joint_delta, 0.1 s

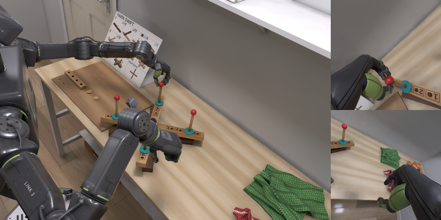R joints 69 72 -44 116 -109 89 -140, 460 -342 320, -1 0 -100, 100 -4 -1, 22, tips 15 21 124, 15 73 125, 7 44 74, -9 40 66, -21 39 59. L joints 71 25 -59 76 37 -85 53, 647 162 200, -1 1 -100, -98 -21 0, 18, tips 16 -29 124, 23 -64 125, 6 -61 125, -10 -43 56, -22 -42 51. Torso joints 451. Base. Camera 204 -833 1023, 32 66 -67, 93 -36 9

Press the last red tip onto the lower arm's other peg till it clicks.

R500499500499500500500499t501500500i500500500m500500500r500500500l500500499 L497501499500499502500484t502472490i499514495m499512494r500500500l501501501 B500500500
